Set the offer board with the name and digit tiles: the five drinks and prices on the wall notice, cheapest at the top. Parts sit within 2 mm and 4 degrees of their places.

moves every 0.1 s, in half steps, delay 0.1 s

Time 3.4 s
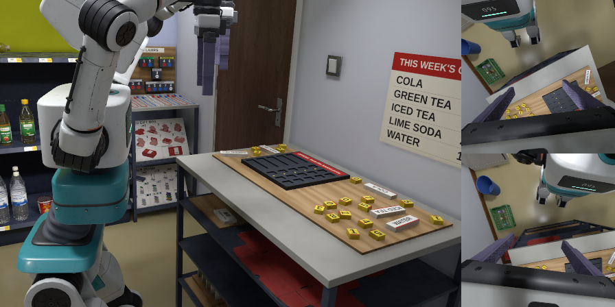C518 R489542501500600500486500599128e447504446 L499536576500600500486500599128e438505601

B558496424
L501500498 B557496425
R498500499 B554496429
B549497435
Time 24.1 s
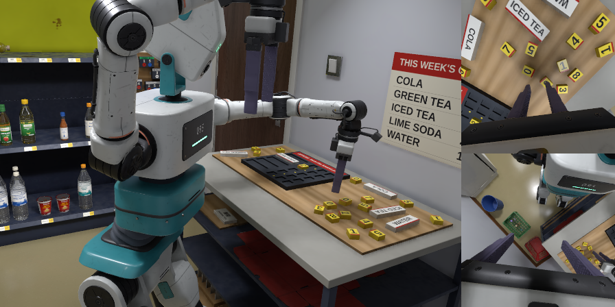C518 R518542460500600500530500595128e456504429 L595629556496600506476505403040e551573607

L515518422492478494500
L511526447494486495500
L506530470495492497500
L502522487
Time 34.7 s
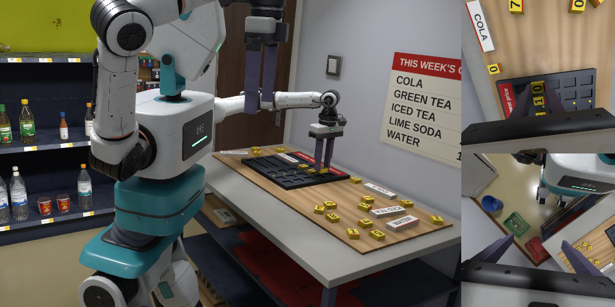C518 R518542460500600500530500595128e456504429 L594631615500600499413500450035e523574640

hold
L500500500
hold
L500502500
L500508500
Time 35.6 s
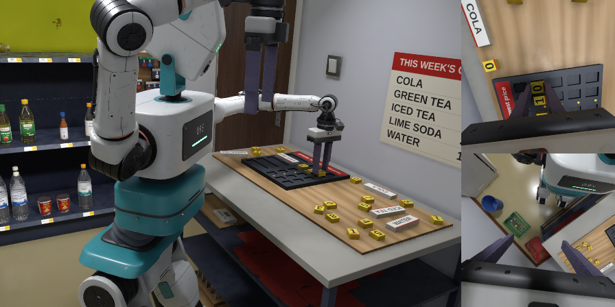C518 R518542460500600500530500595128e456504429 L593637617500600500413500450035e522575641

L500514500
hold
L500502500
hold
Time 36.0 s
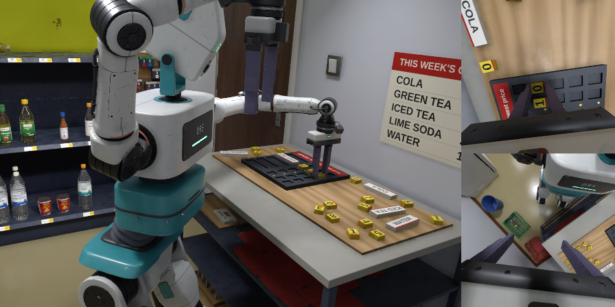C518 R518542460500600500530500595128e456504429 L593639617500600500413500450035e522575641

hold
L500502500500500500510
L500502500500500500505
hold
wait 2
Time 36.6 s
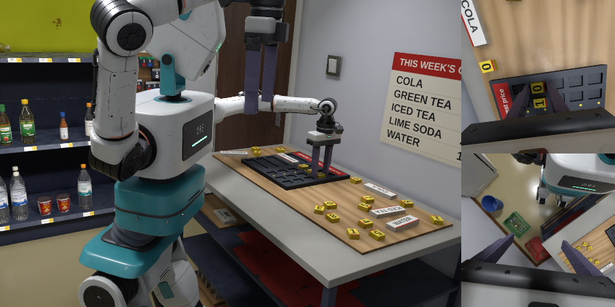C518 R518542460500600500530500595128e456504429 L593639617500600500413500450044e522575641

hold
hold
hold
L500484500
L498468504500498500505
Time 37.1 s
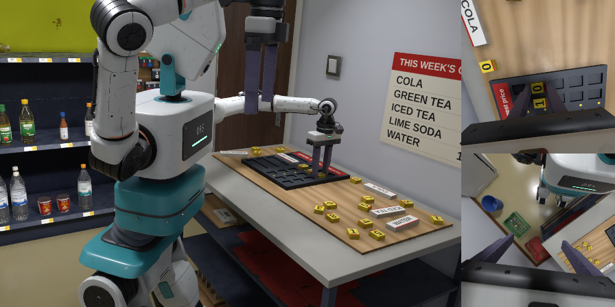C518 R518542460500600500530500595128e456504429 L593639617500600500413500450040e522575641

L494462517501492498500
L489466535501482498500
L482472558501470498500
L474480579502458496500
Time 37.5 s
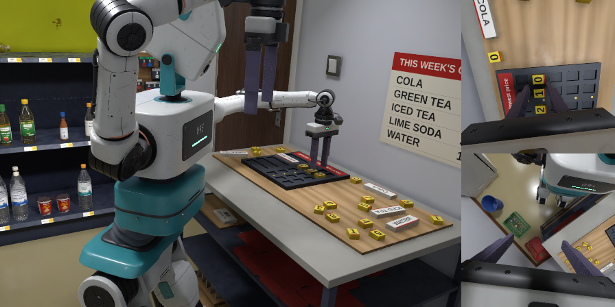C518 R518542460500600500530500595128e456504429 L591630625501600500420501439045e518574643

L467490595503450495500
L464496605501444494500
L464498610500442496500
L464498610500442496500
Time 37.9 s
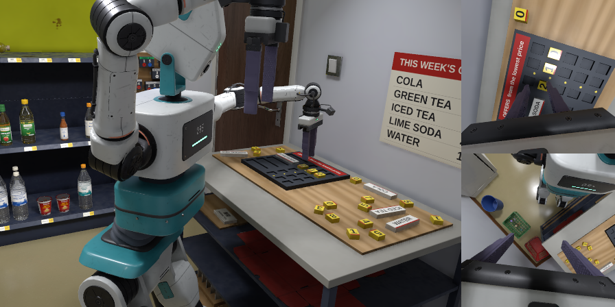C518 R518542460500600500530500595128e456504429 L583629647505600502451504413045e506573649

L464500610499444493500
L463500609499444493500e457500514
L463500609499442493500e468502511
L465500608499442493500e477504506
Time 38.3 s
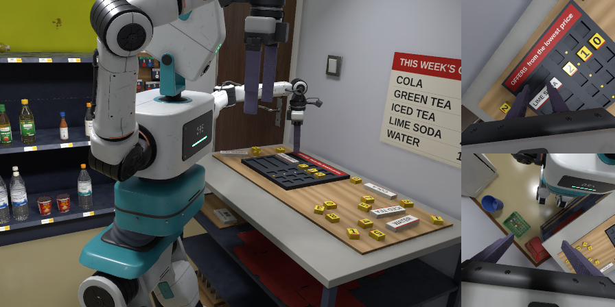C518 R518542460500600500531500595128e456504429 L576629668508600503487504401045e499572651

L464500610499444493500
L465502608499446493500
L468508594499452493500
L475516575498462495500
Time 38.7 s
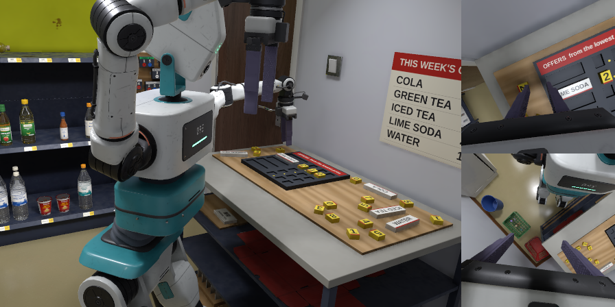C518 R518542460500600500530500595128e456504429 L569629691511599505529502404045e495572652

L484526550500474496500
L492530529501484498500
L497520514
hold
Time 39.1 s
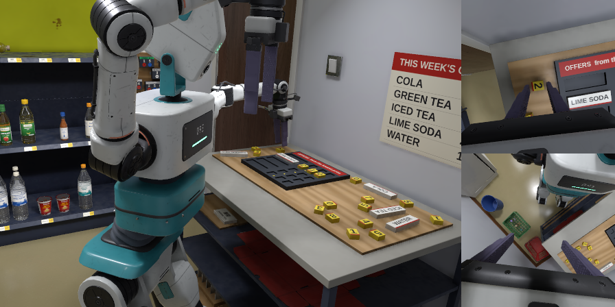C518 R518542460500600500530500595128e456504429 L565635701513599507546500411045e497572652

hold
hold
L498512499
L499524497499500497500
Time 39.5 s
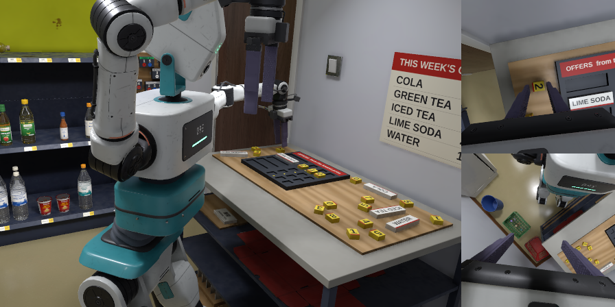C518 R518542460500600500530500595128e456504429 L566635701513599507546500411045e497572652

L501528498
L500522500500500500460
L500514500500500500460
L500506500500500500460
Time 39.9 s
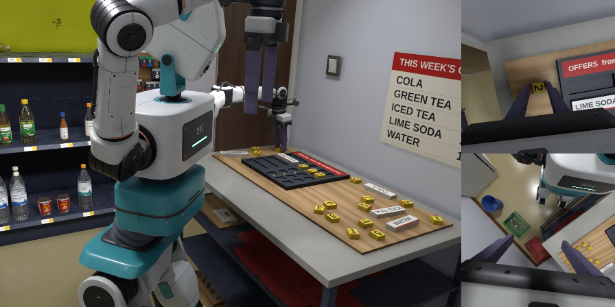C518 R518542460500600500530500595128e456504429 L566640701514599507546500411045e496573652

hold
L500500500
L500500500500500500490
L500500500500500500490
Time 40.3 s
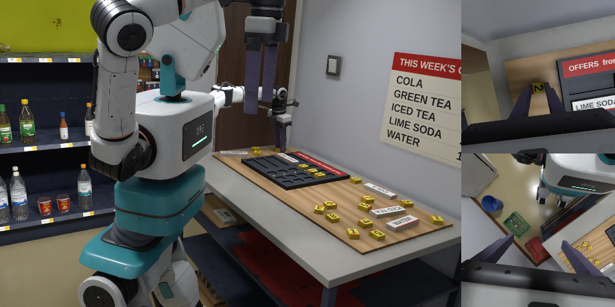C518 R518542460500600500530500595128e456504429 L566641701514599507546500411035e496573652

L500500500500500500490
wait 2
L500480500
L499462497500498500500
L500456482499488502500
L502458461497474501500
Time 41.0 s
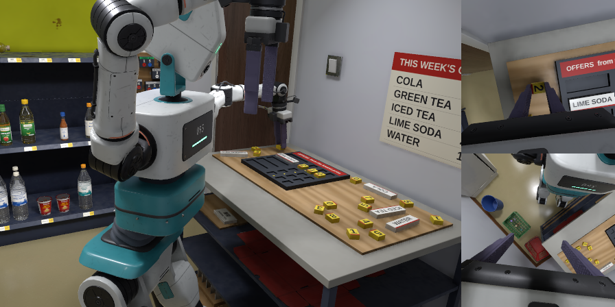C518 R518542460500600500530500595128e456504430 L566634699513599507549500413035e495572652

L505466433496454503500e479502505
L505476411495438504500e482508504
L507486394495428504500
L508496383495422502500
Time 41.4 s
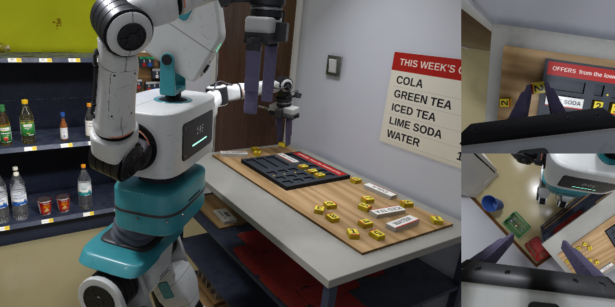C518 R518542460500600500530500595128e456504430 L567629684509599510576500436035e491572653

L509502377496416503500
L510502375496414503500
L511502373499414502500
L508504374502416501500
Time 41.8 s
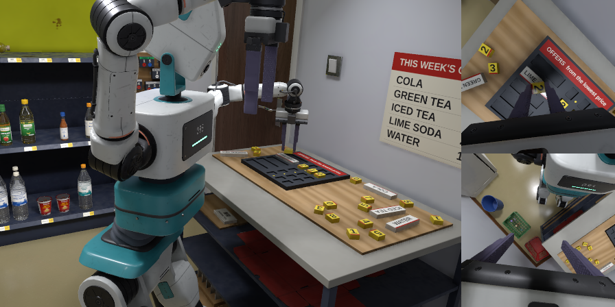C518 R518542460500600500530500595128e456504429 L569628658501599512600500492035e493572652

L506508391502426501500
L505512411502438501500
L505520437502456501500
L502524461502474501500
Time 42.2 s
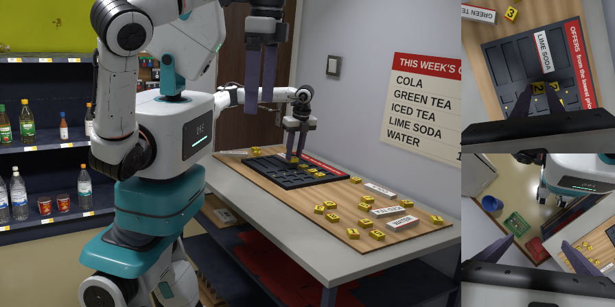C518 R518542460500600500530500595128e456504429 L570631635494599514590500545035e503572650

L500516482500488500500
hold
hold
hold
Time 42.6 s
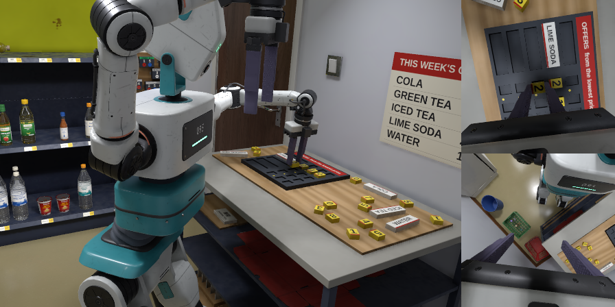C518 R518542460500600500530500595128e456504429 L570633633493599514587500549035e504573650

L499508502
L499516502
L499518502499500502500
L499516502
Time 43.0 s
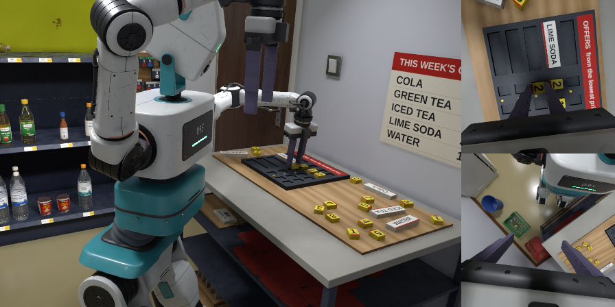C518 R518542460500600500530500595128e456504429 L570636633492599513587500549035e504573650

L500516500
L500514500
hold
L500502500
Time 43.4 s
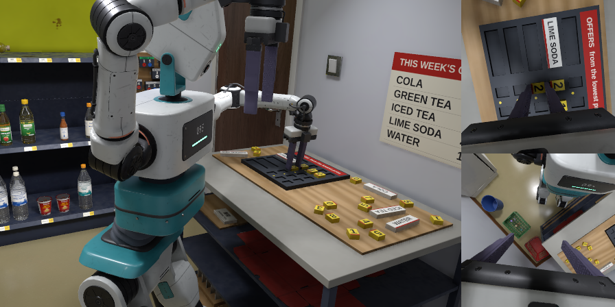C518 R518542460500600500530500595128e456504429 L570638633492599513587500549035e504573650

hold
hold
L500502500500500500510
L500502500500500500505
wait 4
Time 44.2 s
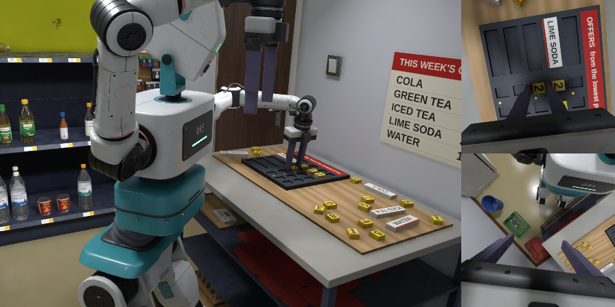C518 R518542460500600500530500595128e456504429 L570638633492599513587500549040e504573650

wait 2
L500484500
L501468498500502500504
L501462485499512502500
L505466469496524503500
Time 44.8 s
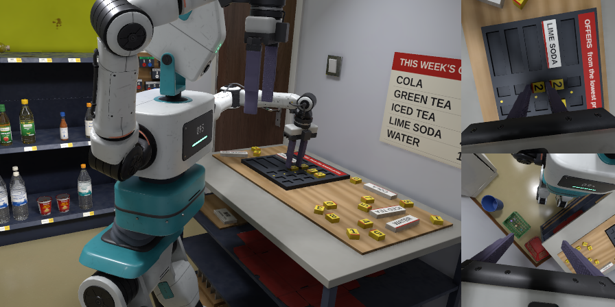C518 R518542460500600500530500595128e456504429 L570635633492599513587500549040e504573650

L507472447494542504500
L508480428493558505500
L510490413493570505500
L512498405492578507500
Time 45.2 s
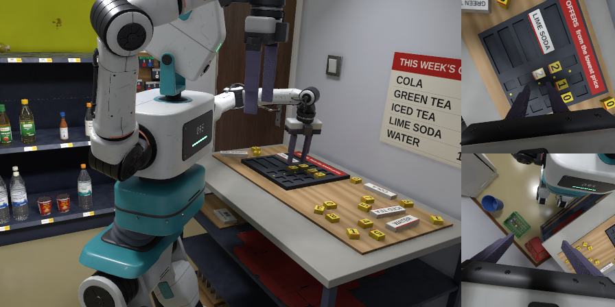C518 R518542460500600500530500595128e456504429 L571629622493599512598504521044e509573648

L511500400490580506500
Re500500500 L511500400491580504500e549496474
L510500402491580504500
L510500402491580504500
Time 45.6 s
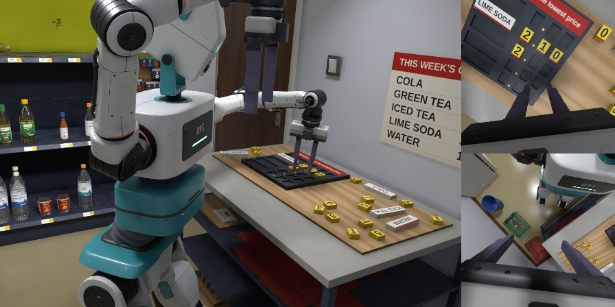C518 R518542460500600500530500595128e456504429 L573628601495599509592508462044e519573643

L510504402492580503500
L512502401493580501500
L512500401493580501500
L511500403493580501500
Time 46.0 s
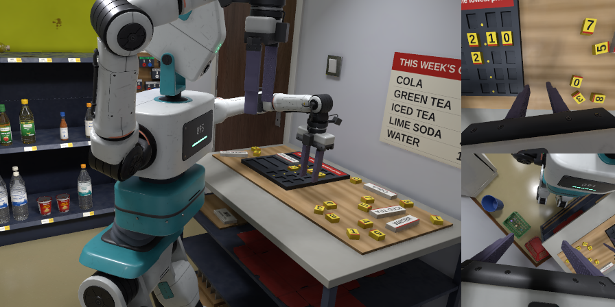C518 R518542460500600500530500595128e456504429 L576629580497600506553506416044e531574634

L509502403493580501500
L510504406494578499500e546496445
L509510417494568499500
L508516432496556498500
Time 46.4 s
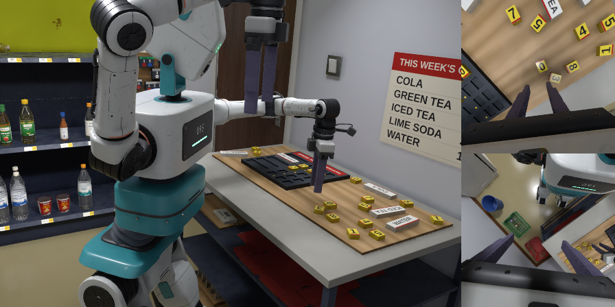C518 R518542460500600500530500595128e456504429 L578629559499600502496502400044e542574622

L505528455496538498500
L505530473498522499500
L501520489
L500508496498502499500
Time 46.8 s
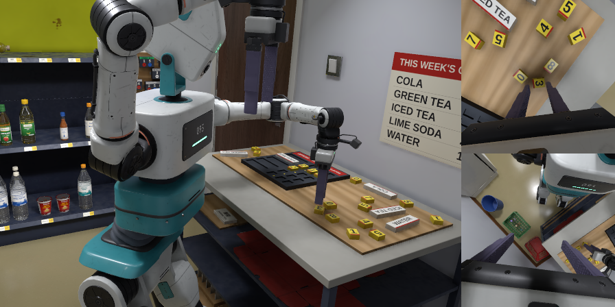C518 R518542460500600500530500595128e456504429 L579635547500600501464501407044e547576614

L500500500
hold
hold
hold
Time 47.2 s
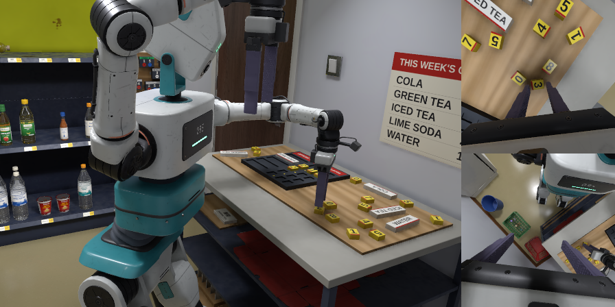C518 R518542460500600500530500595128e456504429 L579635547500600500464500407044e547576615

L502512501
L501524503
L501528503
L500524500500500500460
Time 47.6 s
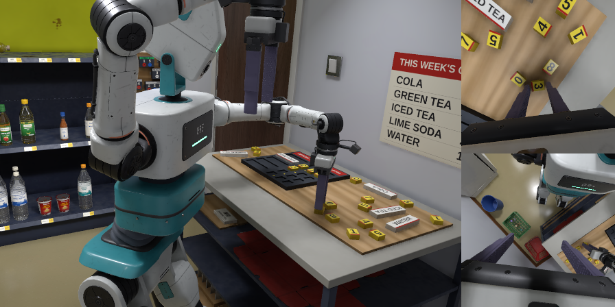C518 R518542460500600500530500595128e456504429 L579638547500600500464500407044e547577615

L500514500500500500460
L500506500500500500460
L500502500500500500465
hold
hold
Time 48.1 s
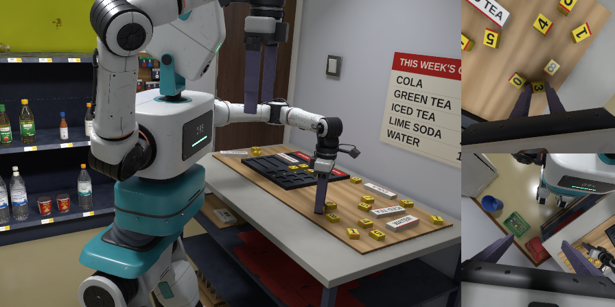C518 R518542460500600500530500595128e456504429 L579641547500600500464500407035e547579615

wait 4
L500484500
L501464503500498500500
L501454512500488500500
L500456527500474500500
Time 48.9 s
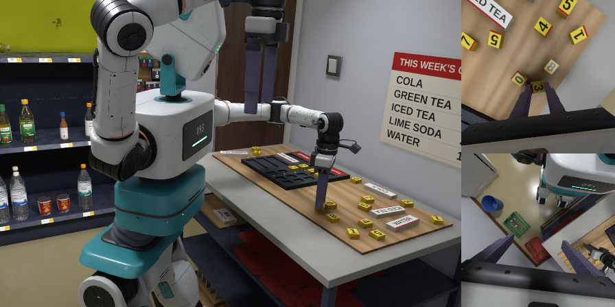C518 R518542460500600500530500595128e456504429 L579636548500600500466500406035e547577615

L497466546500456500500
L498476562500442500500
L499488573499430502500
L498496580499422502500
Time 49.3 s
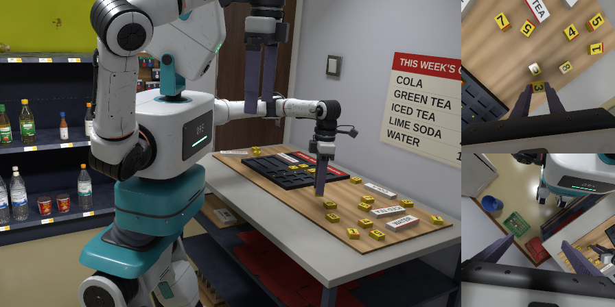C518 R518542460500600500530500595128e456504429 L579629561500600499509499400035e540575625

L496500583502420501500
L498500584502420501500
L498500584500420500500
L498500584500420500500
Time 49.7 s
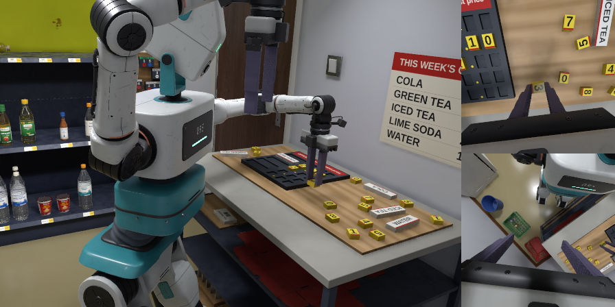C518 R518542460500600500530500595128e456504429 L578629579500600499564500424035e529575635

L498500584502420501500
L499500582502418501500
L499500582500418500500
L498500584500420500500
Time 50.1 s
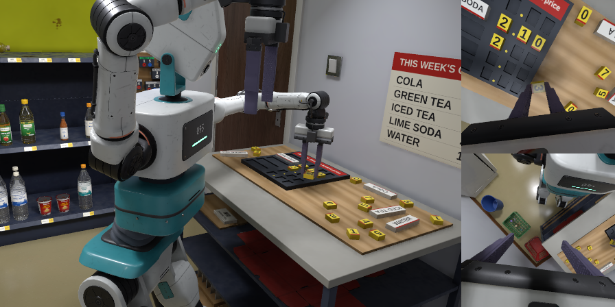C518 R518542460500600500530500595128e456504429 L578629595500600500595500468035e522574641

L498500584500420500500
L497502581502422501500
L498506571502432501500
L498512557500446500500
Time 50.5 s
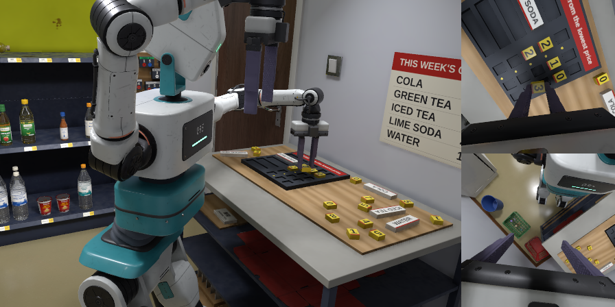C518 R518542460500600500530500595128e456504429 L577629613500600500597500526035e512573646

L500518540501462498500
L500522522503478499500
L500514509502490501500
hold
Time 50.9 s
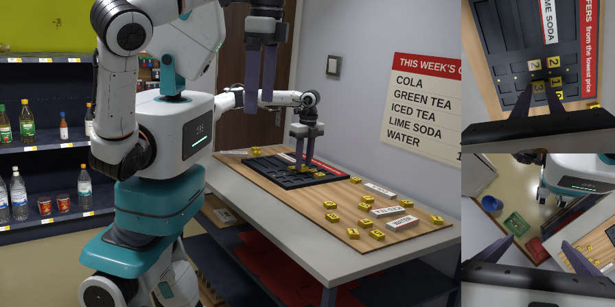C518 R518542460500600500530500595128e456504429 L577633621500600500587500550035e508573648

hold
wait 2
L500508500
L498514499
L498516499
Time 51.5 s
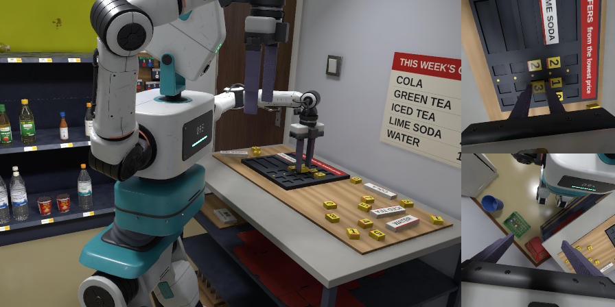C518 R518542460500600500530500595128e456504429 L577634620500600500587500550035e508573648

L500516500
L500514500
L500512500
L500508500
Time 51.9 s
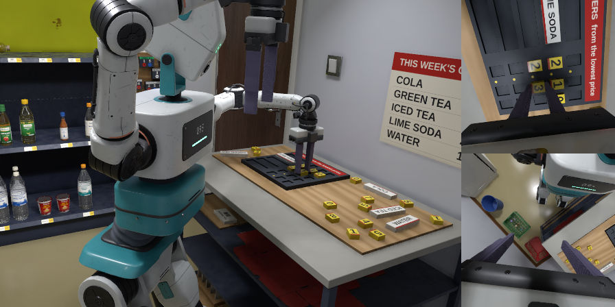C518 R518542460500600500530500595128e456504429 L577637620500600500587500550035e507573648

hold
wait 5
L499502502500502500510
L499502502500502500505
L499502502500500500500
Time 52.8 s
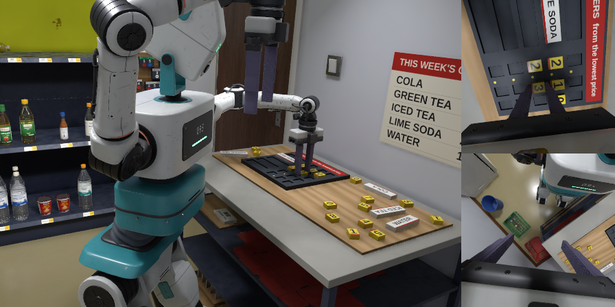C518 R518542460500600500530500595128e456504429 L577638620500600500587500549035e507573648

hold
hold
hold
hold
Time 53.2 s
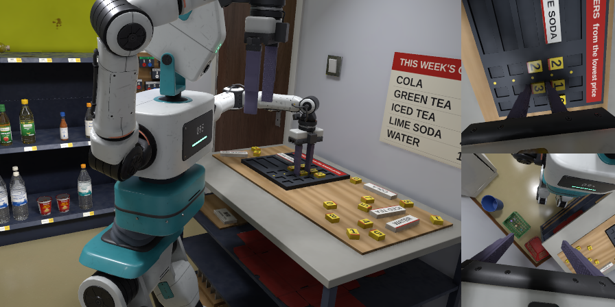C518 R518542460500600500530500595128e456504429 L577638621500600500587500549040e507573649

hold
hold
L501484498
L502470496500502500500
L507466490500512500500
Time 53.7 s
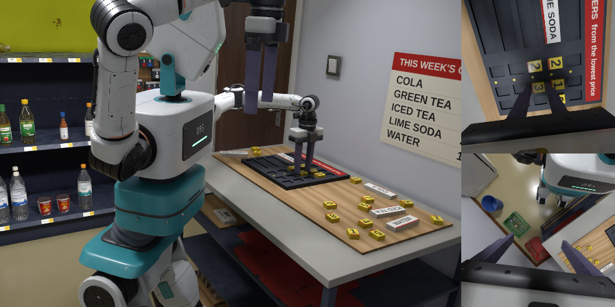C518 R518542460500600500530500595128e456504429 L577636620500600500587500549040e507573648

L513468480500526500500
L523474464500546500500
L531480453500562500500
Re500500500 L538490443500576500500e555498472
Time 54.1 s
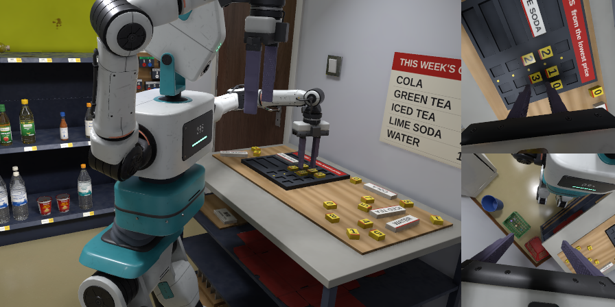C518 R518542460500600500530500595128e456504429 L580630615500600500597500525040e512574647

L541498438500582500500
L543500434500586500500
L543502434500586500500
L543500434500586500500
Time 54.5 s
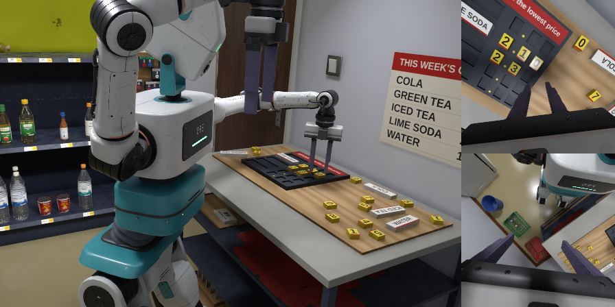C518 R518542460500600500530500595128e456504429 L591629599499600500590501456040e527574637

L542500436500586500500
L543500434501586498500
L543500434499586497500
L542500436498586499500
